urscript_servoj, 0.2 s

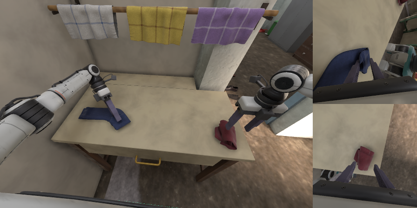R joints 90 62 -100 105 88 -81 -137, 444 -320 888, 0 1 -100, 0 -100 -1, 71. L joints 61 29 -55 41 89 -106 -36, 484 251 817, -43 -44 -79, -55 -57 61, 38. Torso joints 373. Base. Head 6 49. Camera 148 8 1339, 66 7 -75, 10 -100 0
servoj([1.5730, 1.0893, -1.7370, 1.8268, 1.5328, -1.4066, -2.3967]) # right
rq_move(114) # right
servoj([1.0589, 0.5072, -0.9668, 0.7106, 1.5580, -1.8516, -0.6257]) # left
rq_move(180) # left
set_torso([0.373])
set_base([0.000, 0.000, 0.0000])
set_head([0.0993, 0.8501])

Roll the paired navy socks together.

servoj([1.0853, 0.5197, -0.9662, 0.7230, 1.5444, -1.8625, -0.6177]) # left
